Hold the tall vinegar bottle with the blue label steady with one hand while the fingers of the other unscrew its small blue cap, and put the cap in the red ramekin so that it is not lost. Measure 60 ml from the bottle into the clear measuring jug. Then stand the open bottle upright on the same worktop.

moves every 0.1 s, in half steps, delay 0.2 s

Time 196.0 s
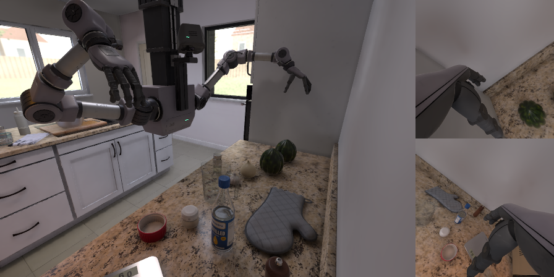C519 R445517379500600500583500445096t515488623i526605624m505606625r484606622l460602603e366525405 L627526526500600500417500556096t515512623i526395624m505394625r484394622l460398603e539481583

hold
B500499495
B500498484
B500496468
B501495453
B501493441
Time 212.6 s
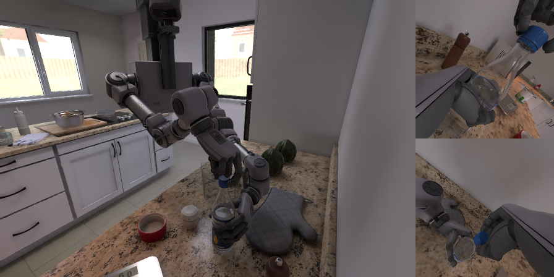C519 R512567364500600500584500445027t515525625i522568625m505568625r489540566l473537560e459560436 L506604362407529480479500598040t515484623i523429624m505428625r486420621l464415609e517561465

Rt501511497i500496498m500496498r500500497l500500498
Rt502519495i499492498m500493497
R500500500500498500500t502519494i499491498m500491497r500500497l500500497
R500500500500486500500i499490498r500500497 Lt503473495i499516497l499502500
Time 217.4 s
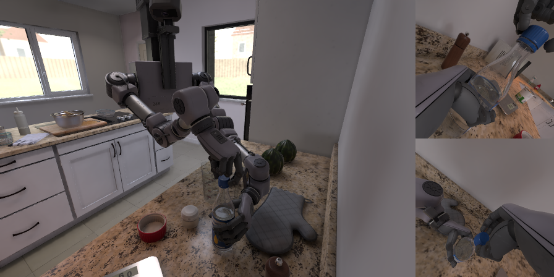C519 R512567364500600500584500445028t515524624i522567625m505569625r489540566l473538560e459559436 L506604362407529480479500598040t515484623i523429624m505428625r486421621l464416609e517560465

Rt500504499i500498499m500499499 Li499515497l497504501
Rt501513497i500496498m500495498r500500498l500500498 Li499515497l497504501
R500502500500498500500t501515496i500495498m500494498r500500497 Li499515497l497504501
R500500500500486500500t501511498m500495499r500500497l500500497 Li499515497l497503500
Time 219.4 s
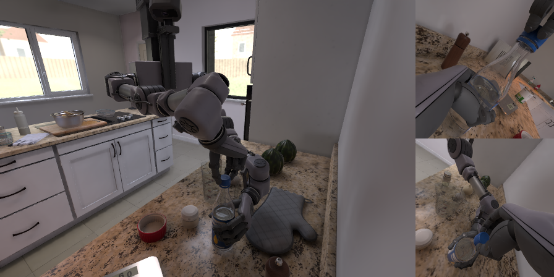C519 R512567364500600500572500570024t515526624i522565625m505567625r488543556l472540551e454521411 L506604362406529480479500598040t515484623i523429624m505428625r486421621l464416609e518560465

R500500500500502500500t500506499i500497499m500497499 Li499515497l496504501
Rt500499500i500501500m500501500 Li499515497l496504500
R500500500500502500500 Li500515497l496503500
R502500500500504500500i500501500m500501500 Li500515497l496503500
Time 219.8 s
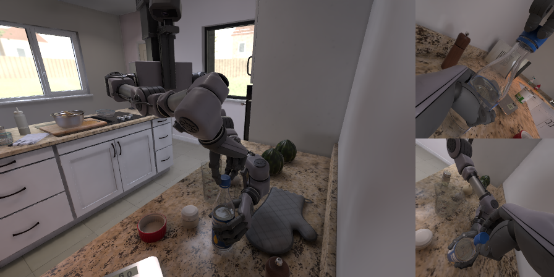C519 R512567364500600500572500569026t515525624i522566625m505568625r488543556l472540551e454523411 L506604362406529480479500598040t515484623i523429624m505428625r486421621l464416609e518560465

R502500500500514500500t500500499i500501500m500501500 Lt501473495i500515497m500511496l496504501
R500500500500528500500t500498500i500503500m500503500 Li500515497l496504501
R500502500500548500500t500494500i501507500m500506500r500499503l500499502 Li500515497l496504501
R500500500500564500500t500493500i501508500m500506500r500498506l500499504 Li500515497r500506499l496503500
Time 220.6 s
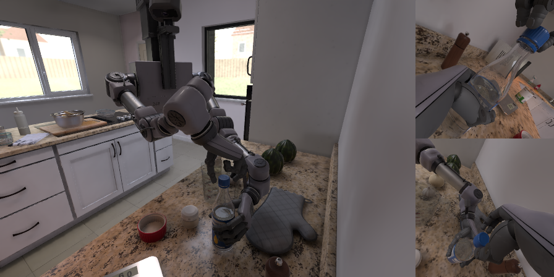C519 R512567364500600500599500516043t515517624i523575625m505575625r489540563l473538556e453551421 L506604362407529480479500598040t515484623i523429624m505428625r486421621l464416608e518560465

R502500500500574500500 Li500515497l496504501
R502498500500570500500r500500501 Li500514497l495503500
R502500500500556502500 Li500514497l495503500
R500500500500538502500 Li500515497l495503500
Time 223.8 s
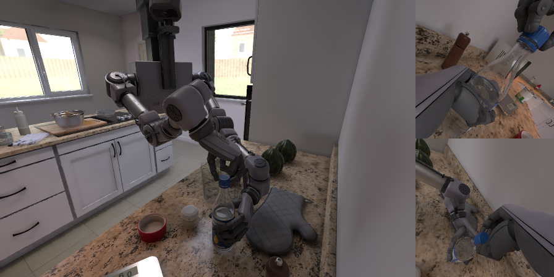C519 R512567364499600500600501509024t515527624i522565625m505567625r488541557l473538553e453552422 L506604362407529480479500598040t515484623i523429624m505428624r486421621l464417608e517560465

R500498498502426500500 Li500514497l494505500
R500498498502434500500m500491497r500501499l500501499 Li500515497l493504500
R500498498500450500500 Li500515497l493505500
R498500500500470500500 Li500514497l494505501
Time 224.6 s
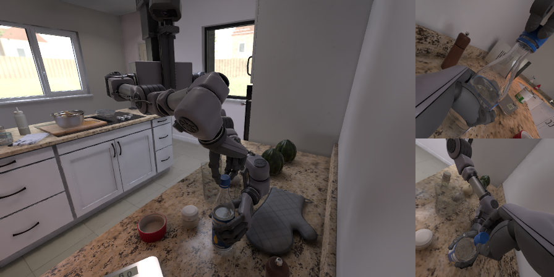C519 R511567364500600500572500569024t515527624i522565625m505567625r488543556l472540551e454521411 L506604362406529480479500598040t515484623i523429624m505428625r486421621l464417608e518560465

Li500513498l493505500
Li500514497l493506501
Lt500473495i500515497l493506501
Rt501512497i500494498m500494498 Li500514497l493506501
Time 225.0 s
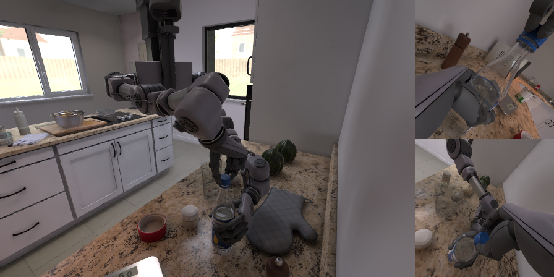C519 R512567364500600500572500569024t515527624i522565625m505567625r488543556l472540551e454520411 L506604362406529480479500598040t515484623i523429625m505428625r486421621l464417608e518560465

Rt500502500i500499500m500499500 Li500514497l493505500
R500498500500502500500t500499500i500501500m500501500 Li500514497l493505500
Li500514497l493505501
R500500500500508500500t500500499i500501500m500501500 Li500514498l493506501
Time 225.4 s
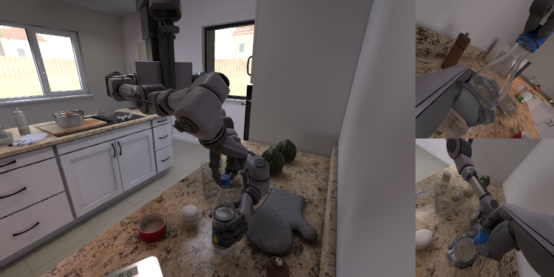C519 R512566364500600500572500569026t515525624i522566626m505567625r488543556l472540551e454520411 L506604362406529480479500598040t515484623i523429624m505428624r486421621l464417608e518560465

R500500498500518500500i500501500m500501500 Li500513498l493506501
R500502500500534500500t500497500i500504500m500504500 Li500514497l492505500
R502500500500554500500t500493500i501509500m500507500r500498504l500499503 Li500515497l492505500
R500502502500570500500t500493500r500497506l500499504 Li500514497l492505500
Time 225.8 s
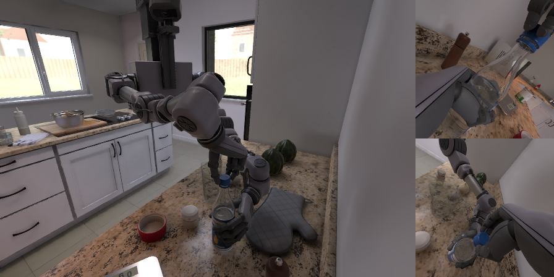C519 R512566364500600500581500558031t515523624i522568626m505570625r488543556l472540551e453533413 L506604362406529480479500598040t515484623i523429625m505428625r486421621l464417608e518560465

R500500500500574500500t500497500m500503500r500498508l500499504 Li500514497l493507501
R500500500500576500500i500501500l500499505 Li500514497l493507501
R502498500500574500500t500501500r500500504 Li500514497l493507501
R502500500500574500500l500499503 Lt501473495i500514497l492506501
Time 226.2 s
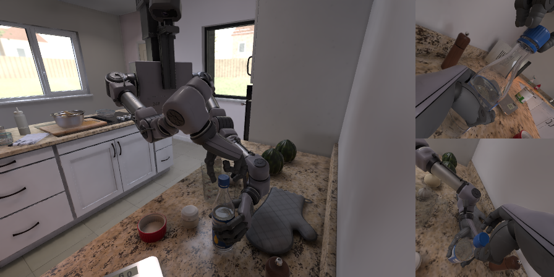C519 R512566364500600500600500509043t515517624i523576626m505575625r489540564l473538556e453552422 L506604362407529480479500598040t515484623i523429624m505428624r486421621l464417608e518560465

R500500498500574500500 Li500513498l492506501
R500500500498566502500 Li500513498l492506501
R500500500498550502500 Li500514497l492505500
R502500500500530502500 Li500515497l492505500
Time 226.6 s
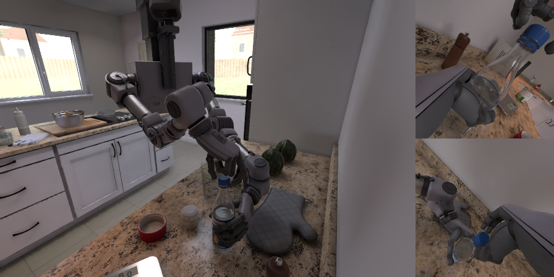C519 R512566364501600500590500457042t515518624i523576626m505575625r489540566l473538559e457559433 L506604362407529480479500598040t515484623i523429625m505428624r486421621l464417608e517560465

Li500514497l492506500
R500500500500504500500 Li500514497r500506499l492507501
Li500514497l492507501
Li500514497l492507501
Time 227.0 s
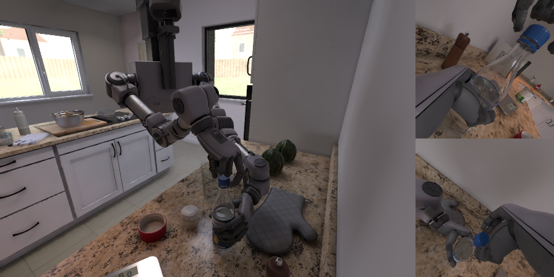C519 R512566364500600500584500445042t515518624i523576626m505575625r489540566l473538559e459559435 L506604362407529480479500598040t515484623i523429624m505428624r486421621l464417608e517560465

Li500514498l492506501
Ri500498499m500499500 Li500513498l492506501
Rt500504500i499494499m500496500 Li500514497l491506501
Ri500495500m500495500 Li500515497l491506500
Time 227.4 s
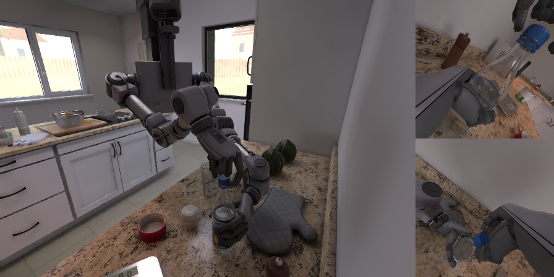C519 R512566364500600500584500445042t515518624i523575625m505575625r489540566l473538559e459559436 L506604362407529480479500598040t515484623i523429625m505428624r486421621l464417608e517560465

Rt500504500m500495500 Li500514497l491505500
Rt500504500i500496500m500495500 Li500514497l491506500
Ri500495500m500495500 Li500514497l491507501
Rt500503500i500495500m500495500 Li500514497l491507501
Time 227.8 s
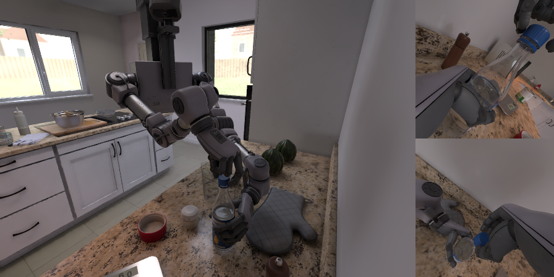C519 R512566364500600500584500445031t515523624i522569625m505569625r489540566l473538559e459559436 L506604362407529480479500598040t515484623i523429624m505428624r486421621l464417608e517560465

Rt500501500i500496500m500500499 Li500514498l491507501
Rt500499500i500495500m500501500 Li500513498l491507501
Rt501506499i500498499m500496499 Li500514497l491507501
Rt501513497i500495498m500492498r500500497l500500498 Li500515497l491506501
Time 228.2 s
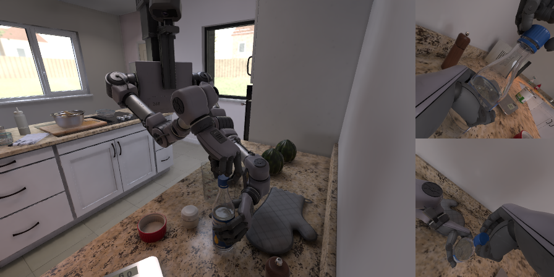C519 R512566364500600500584500445028t515523624i522565626m505568625r489540566l473538559e459559436 L506604362407529480479500598040t515484623i523429625m505428624r486421621l464417608e517560465

Rt501510498i500497498m500494498 Li500514497l491506500
R500500500500498500500t501510498i500495499r500500497l500500497 Li500514497l491506500
R500500500500488500500t501512498i500494499m500493498r500500497 Li500514497l491506500
R500500500500476500500t501513497l500500498 Li500514497l491507501
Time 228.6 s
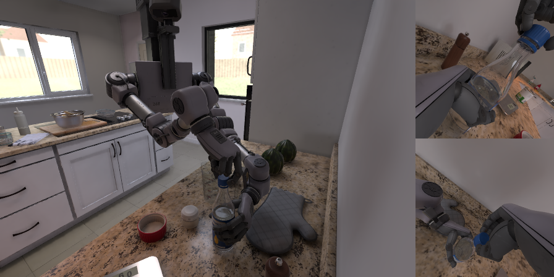C519 R512566364500600500584500445025t515525624i522565625m505566625r489540563l473538557e459559436 L506604362407529480479500598040t515484623i523429624m505428624r486421621l464417608e517560465

R498500500500454500500r500500497l500500498 Li500514498l491507501
R498500500500436500500r500501497l500500498 Li500513498r500507499l491507501
R498500500500426500500t501515496i499493498m500492497l500501498 Li500514497l491507501
R498500500500424500500t501517496i499492498m500491497r500501498l500501498 Lt500473495i500515497l490507501
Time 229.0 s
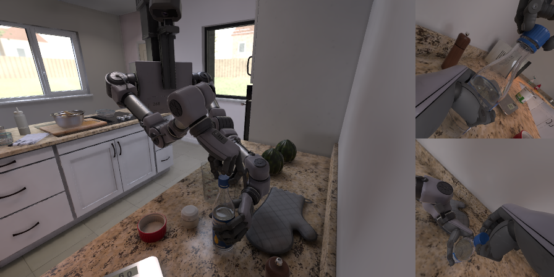C519 R512566364500600500596500474025t515525624i522564625m505566625r489540559l473538554e456557429 L506604362407529480479500598040t515484623i523429625m505429624r486421621l464417608e517560465

R498500500500424500500t501519495i499491497m500490496r500501498l500501498 Li500514497l490507500
R498500500502424500500 Li500514497l490506500
R500498500502424500500r500501499l500501499 Li500514497l490506500
R500500498500428500500t502519495r500501499 Li500514497l490507501
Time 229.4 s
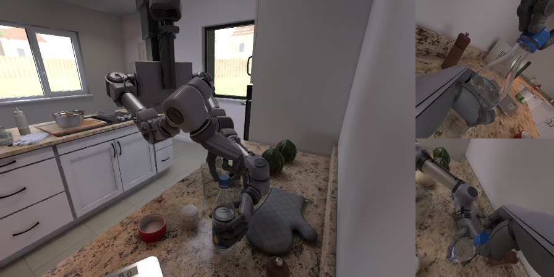C519 R512566364500600499598500522024t515525624i522564625m505566625r488542557l473539552e453551421 L506604362407529480479500598040t515484623i523429624m505429624r486421621l464417607e517560465

R500496500500442498500 Li500513498l490507501
R500494500500458498500 Li500513498l490507501
R498494500500476500500 Li500514497l490507501
Li500514497l490507501
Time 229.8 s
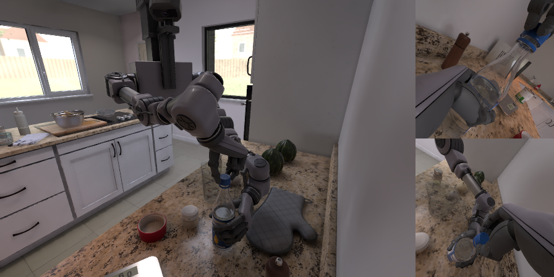C519 R512566364500600500575500567024t515525624i522564625m505566625r488543555l472540551e453526412 L506604362406529480479500598040t515484623i523429625m505429624r486421621l464417608e518560465

Li500514497l490507500
Li500514498r500507498l490507500
Li501514498l490507500
R500496500498500500500 Li500514497l490507501
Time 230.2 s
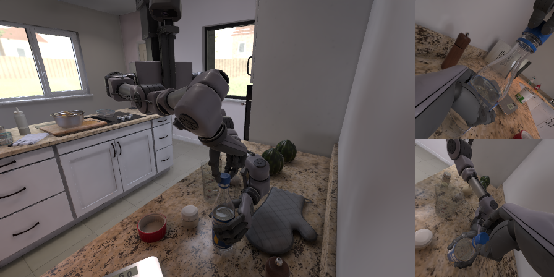C519 R512565364500600500572500569024t515525624i522564625m505566625r488543555l472540551e454521411 L506604362407529480479500598040t515484623i523429625m505429624r486422621l464417607e517560465

R500488500496500498500 Li500515497l490507501
R498476502492502495500 Li500514497r500506499l490507501
R494466504487502491500 Li501514497l489506501
R480474507485508485500 Li501514497l489506501
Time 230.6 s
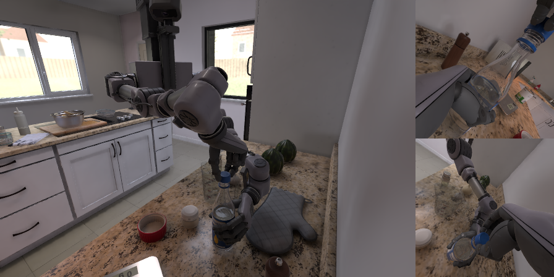C519 R512562364502600497572501569024t515525624i522564625m505566625r488543555l472540551e454527412 L506604362406529480479500598040t515484623i523429625m505429624r486422621l464417608e518560465

R467492510487514483500 Li501514497l489507500
R451514513489520481500 Li501513498l489507500
R445524513489522479500 Li501513498l489507500
R443530514489524479500 Li501513497l489507501
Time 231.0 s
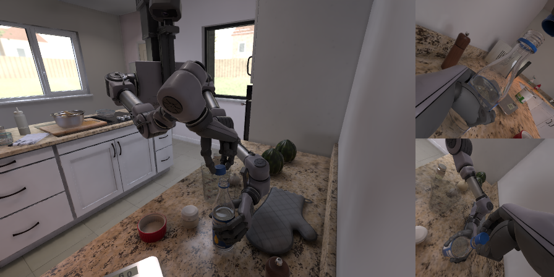C519 R507559365512598487577500563024t515525624i522564625m505566625r488543555l472540551e451543415 L506604362407529480479500598040t515484623i523429624m505429624r486421621l464417607e517560465

R441532516489526479500 Li501514497l489508501
R443534516489526479500 Li501514497l489508501
R439540516491526479500 Li501513498l489507501
R437542516493528478500 Li501513498l489507501
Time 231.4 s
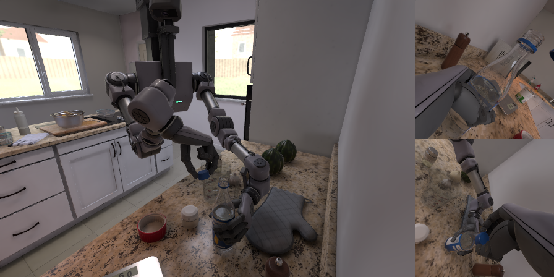C519 R494566368525593473588490546024t515525624i522564625m505566625r488543555l472540551e438571426 L506604362407529480479500598040t515484623i523429624m505429624r486421621l464417607e518560465

R435546516497530480500 Li501513498m500511496l489507501
R433554516501530482500 Li501514497l489507500
R429562516505530484500 Li501514497l488507500
R431566516509530487500 Li501514497l488507500
